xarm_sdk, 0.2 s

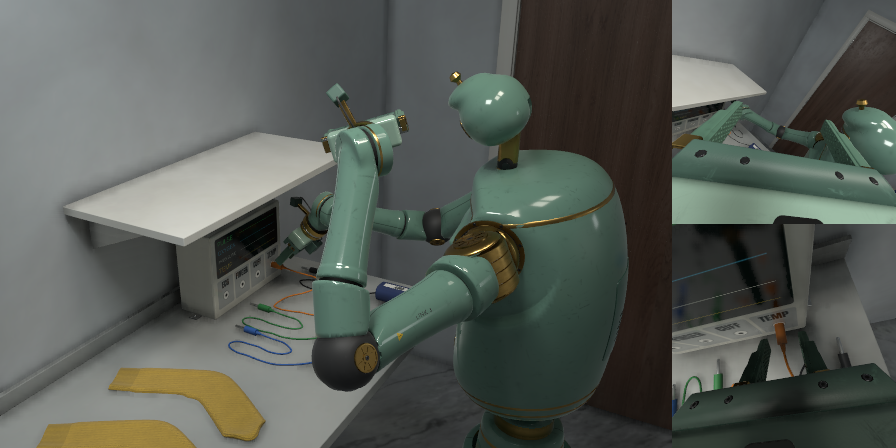R 666 -211 79, 64 -7 -76, -13 -99 -1, 40. L 310 170 561, 33 -94 -7, -90 -34 29, 110. Base. Camera -86 1271 868, 35 -85 -39, -93 -38 0
right.set_servo_cartesian([665.5, -211.2, 79.2, -179.2, -40.3, -7.8])
right.set_gripper_position(306)
left.set_servo_cartesian([310.3, 170.3, 560.7, 103.5, -72.5, 6.4])
left.set_gripper_position(850)
base.move(0.0, 0.0, 0.0)

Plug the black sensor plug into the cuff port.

right.set_servo_cartesian([637.4, -239.0, 90.7, -179.3, -40.2, -7.8])
left.set_servo_cartesian([310.2, 169.8, 560.8, 103.6, -72.5, 6.3])
base.move(0.2, 0.0, 0.0)
